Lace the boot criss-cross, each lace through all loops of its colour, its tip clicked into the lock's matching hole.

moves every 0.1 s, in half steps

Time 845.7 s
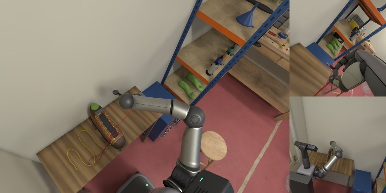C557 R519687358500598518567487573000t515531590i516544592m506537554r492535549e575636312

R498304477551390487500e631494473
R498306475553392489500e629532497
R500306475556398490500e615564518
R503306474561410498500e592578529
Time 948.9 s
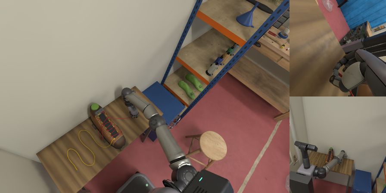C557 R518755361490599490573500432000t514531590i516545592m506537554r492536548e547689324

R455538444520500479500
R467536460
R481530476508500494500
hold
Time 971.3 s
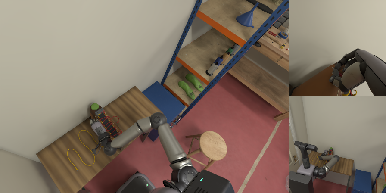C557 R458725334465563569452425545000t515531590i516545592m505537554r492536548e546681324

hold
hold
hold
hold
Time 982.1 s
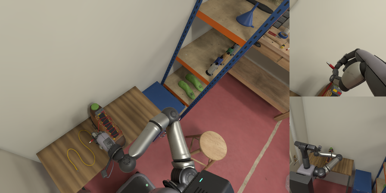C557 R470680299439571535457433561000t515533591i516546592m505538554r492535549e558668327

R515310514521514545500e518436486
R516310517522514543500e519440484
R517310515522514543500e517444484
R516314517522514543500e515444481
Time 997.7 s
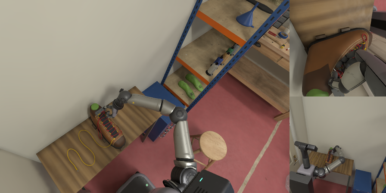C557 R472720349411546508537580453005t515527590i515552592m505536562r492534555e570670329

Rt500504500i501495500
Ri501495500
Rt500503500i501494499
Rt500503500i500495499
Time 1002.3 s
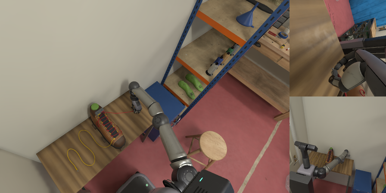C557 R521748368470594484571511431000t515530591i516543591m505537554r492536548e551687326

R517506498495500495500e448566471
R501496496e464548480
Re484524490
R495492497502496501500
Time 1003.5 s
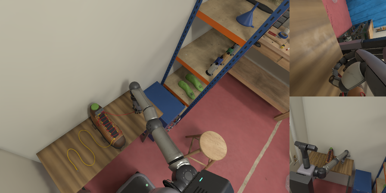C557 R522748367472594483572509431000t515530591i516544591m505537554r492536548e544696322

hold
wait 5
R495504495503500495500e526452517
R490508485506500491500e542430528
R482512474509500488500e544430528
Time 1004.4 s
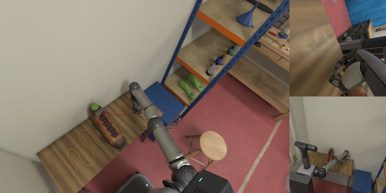C557 R522749367474595483572508431000t515530591i516544591m505537554r492536548e547691324

R471518461515498483500e526450517
R463526451517500476500e503468503
R459536445520500470500
R459540444521502468500
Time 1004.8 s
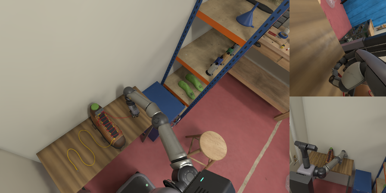C557 R518753361484598491573505432000t515530591i516544592m505537554r492536548e549685325

R464540449518502470500
R471538455515502475500
R480536468
R489530480506500491500
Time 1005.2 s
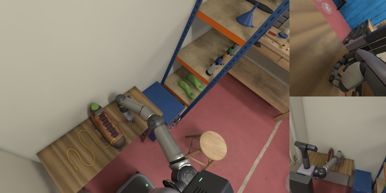C557 R513759355498600499573501431000t515530591i516544592m505537554r492536548e544686323

hold
hold
hold
hold
hold
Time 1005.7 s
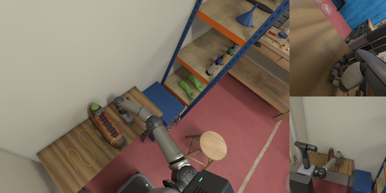C557 R513762354500600501573501431000t515530591i516544592m505537554r492536548e542688322

Ri500497499
R501498498t500502499i500499500
Rt500499500i500500499
Rt500498500i500501499
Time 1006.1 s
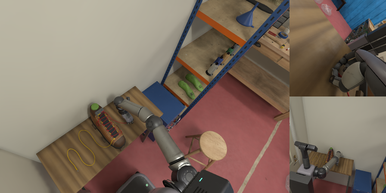C557 R513762354500600501573501431000t515530591i516544592m505537554r492536548e542688322

Rt500496500i500503499
Rt500495500i499507500m500500501r500500501
Rt500498500m500499504r500499504
Rm500499506r500499505
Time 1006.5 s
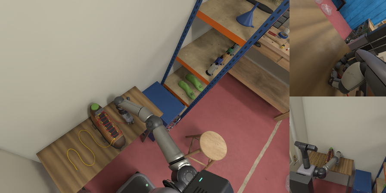C557 R513762354500600501573501431005t515526591i516550591m505537555r492535549e542688322

Rm500499506r500499505
Rm500500504r500499504
Rm500500503
hold
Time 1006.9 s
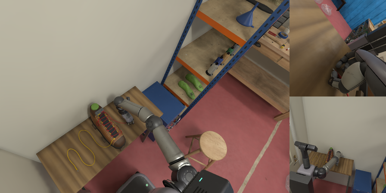C557 R513762354500600501573501431005t515527591i515551591m505536562r492534555e542688322

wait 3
R495492495
R490482489
R483478479
R475480470
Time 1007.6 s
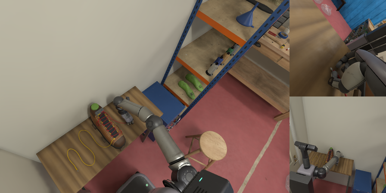C557 R512760353500600501573501431005t515527591i515551591m505536562r492534555e542686322

R477486471
R483492479
hold
hold
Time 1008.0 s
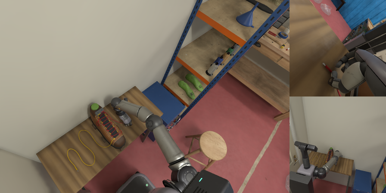C557 R509759350500600501573501431005t515527591i515551591m505536562r492534555e542685322

hold
R501500498
R503506503
R507514506498498499500
R507518506
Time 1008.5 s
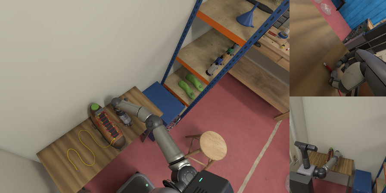C557 R509760350500600500573500431005t515527591i515551591m505536562r492534555e542686322

R503520503
R502514501
hold
R501502498
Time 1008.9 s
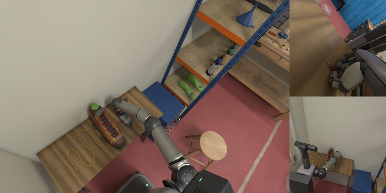C557 R510762351500600500573500432004t515527591i515551591m505536562r492534555e540688321

hold
hold
Rt500504500i500497501
Rt500505500i500496501
Ri500496500
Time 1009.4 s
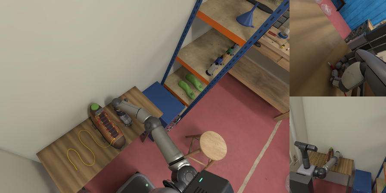C557 R510762351500600500573500432000t515530591i515548592m505536562r492534555e540689321

Rt500503500i500495500
Rt500503500i501495500
Rt500503500i500498500
Rt500500499
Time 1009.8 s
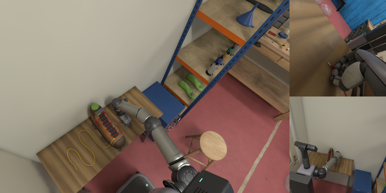C557 R510762351500600500573500432000t514532591i516546592m506536562r492534555e540688321

Rt501504498i501496498m500500498r500500498
Rm500500497
Rr500500497
Rt500504498m500500497
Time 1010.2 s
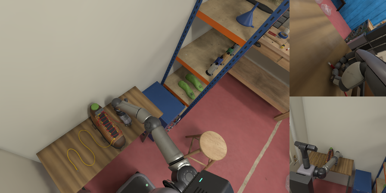C557 R510762351500600500573500432000t515532590i516545592m506536560r492534553e540689321

Rm500500497r500500498
Rr500500498
Rm500500497r500500498
hold
Rr500501498
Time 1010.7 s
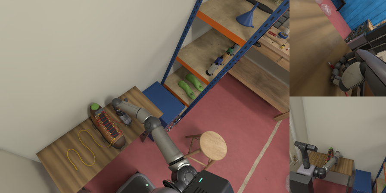C557 R510762351500600500573500432000t515532590i516545592m506536556r492534550e540689321

R501496498
R501480498m500501499
R501456498
R506416502501504504500
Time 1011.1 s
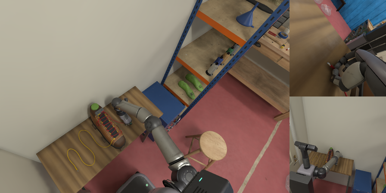C557 R510761351500600500573500432000t515533590i516545592m506537554r492535549e541687322

R514380510504508509500
R540360529506522524500
R564354546508534539500
R587358563511546553500
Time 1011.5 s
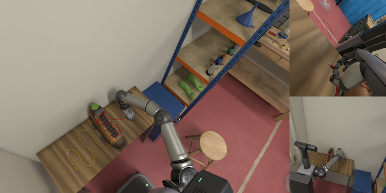C557 R514742355491600503567508426000t515533590i516545592m506537554r492535549e554672326

R599362570511552559500
R604364574512556563500
R604366574514558564500
R603368573514558564500
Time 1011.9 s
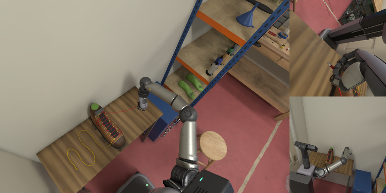C557 R528721367462591516537531412000t515533590i516545592m506537554r492535549e583663327

R603372573514558564500
R599376572513556561500
R591386568512552557500
R574406555510542548500
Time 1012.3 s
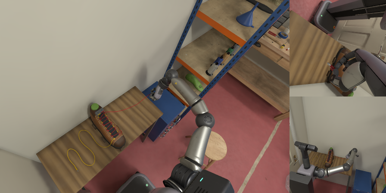C557 R543701379443574536498543410000t515533590i516545592m506537554r492535549e603666322

R555430542507532535500
R533456523504518522500
hold
R505490503501504504500
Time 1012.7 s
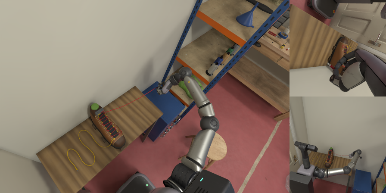C557 R550692385437563546479544412000t515533590i516545592m506537554r492535549e609668320

hold
hold
hold
hold
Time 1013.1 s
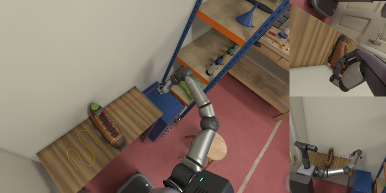C557 R550692385437562547478543413000t515533590i516545592m506537554r492535549e609668320

hold
hold
hold
hold
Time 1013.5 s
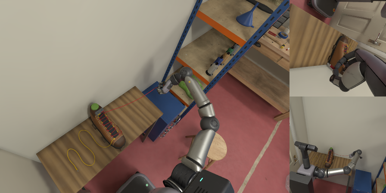C557 R550692385438563547478543413000t515533590i516545592m506537554r492535549e609668320

hold
hold
hold
hold
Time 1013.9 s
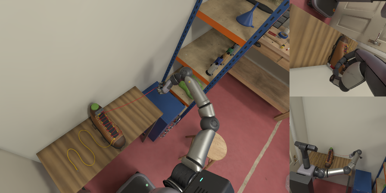C557 R550692385438563547478543413000t515533590i516545592m506537554r492535549e609668320

hold
hold
hold
R499498498
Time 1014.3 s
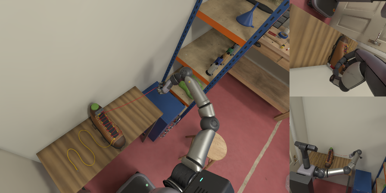C557 R550692385438563547478543413000t515533590i516545592m506537554r492535549e609668320

hold
hold
hold
hold
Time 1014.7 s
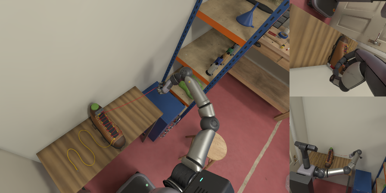C557 R550692385438563547478543413000t515533590i516545592m506537554r492535549e609668320

hold
hold
hold
hold
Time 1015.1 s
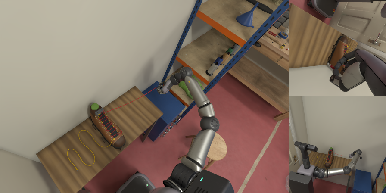C557 R550692385438563547478543413000t515533590i516545592m506537554r492535549e609668320

R482496491499500504500
R462492481497500510500
R426486466494500521500
R393482451492500531500
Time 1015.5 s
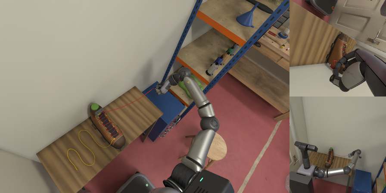C557 R545691383435560546476542412000t515533590i516545592m506537554r492535549e609668320

R367478439490502539500
R348476432488502544500
R341474428485502548500
R338474425485500548500
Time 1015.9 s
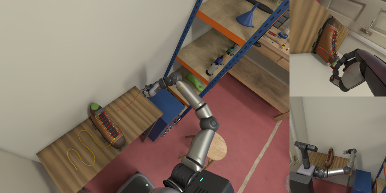C557 R524688374424548544468531410000t515533590i516545592m506537554r492535549e609669320

R338474425485500548500
R340478426487500548500e461512523
R346490427487502548500e455530527
R353504430488502546500e452558531
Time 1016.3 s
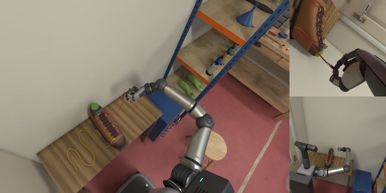C557 R499684363414531541462515409000t515533590i516545592m506537554r492535549e603670323

R369522434486502544500e450578530
R382536439487500540500
R393548442490500539500
R404554447490502537500
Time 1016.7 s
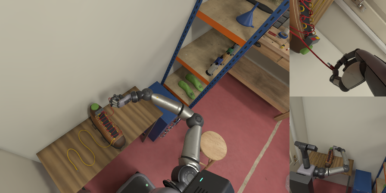C557 R480688354409515539460501408000t515533590i516545592m506537554r492535549e595681327

R423560456492502531500
R442564468494502523500
R466560480e473584491
R484552490498502508500e484566490
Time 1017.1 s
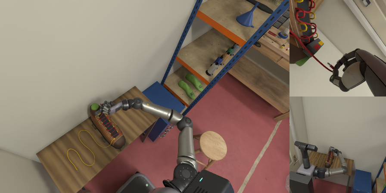C557 R469697348408504540460492409000t515533590i516545592m506537554r492535549e588696328

R495536495
R499520498
hold
hold
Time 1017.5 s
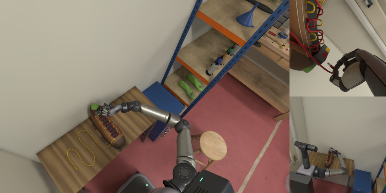C557 R469701348409503540460491409000t515533590i516545592m506537554r492535549e587702327

hold
hold
hold
Rt501507496i501492495r500501500
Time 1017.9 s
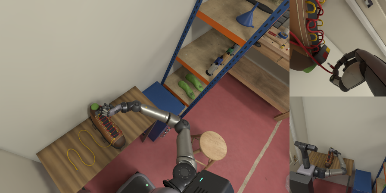C557 R469701348409503540460491409000t515533590i516545592m506537554r492535549e587702327

Rt502513493i502487492
Rt502515490i502485489r500501499
Rm500500499
Rt503516490i503485489
